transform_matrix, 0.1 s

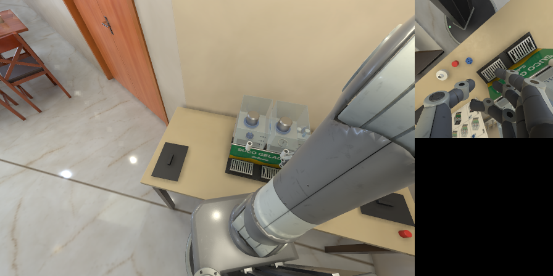R 243 -258 264, 5 3 -100, 89 44 6, 37, tips 0 -31 176, 30 31 178, 0 29 178, -30 -16 152. Base. Camera 11 147 921, 56 -8 -82, -15 -99 0
matrix: -0.443 0.895 0.051 0.243 0.896 0.442 0.028 -0.258 0.002 0.058 -0.998 0.264; gripper: 0.037; thumb: 0.000 -0.031 0.176; index: 0.030 0.031 0.178; middle: 0.000 0.029 0.178; ring: -0.030 -0.016 0.152
base: 0.000 0.000 0.000

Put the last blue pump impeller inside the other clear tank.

matrix: -0.639 0.768 0.044 0.218 0.769 0.638 0.030 -0.269 -0.005 0.053 -0.999 0.219; thumb: 0.000 -0.032 0.176
